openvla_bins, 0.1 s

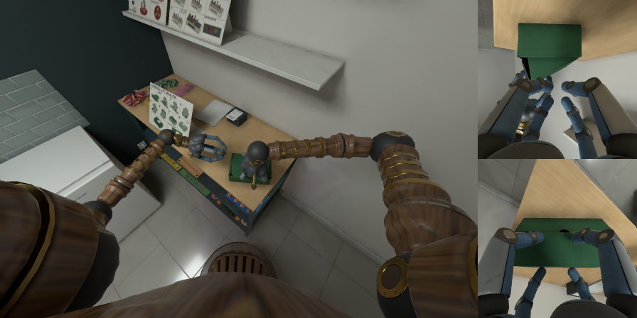R 79 60 852, 3 30 95, -64 -73 25, 91, tips 0 -50 179, 50 1 179, -12 60 178, -62 11 179. L -92 -39 870, 92 24 30, -25 -23 94, 30, tips 0 25 179, 25 0 179, 0 -25 179, -25 0 179. Base. Head 5 55. Camera 862, 0 -57 -82

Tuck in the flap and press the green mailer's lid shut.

128 131 130 120 127 128 99 128 128 128 128 128 128 129 127 128 130 127 128 126 127 128 126 114 130 38 128 128 128 128 128 128 128 128 128 128 128 128 128 128 128 128 128
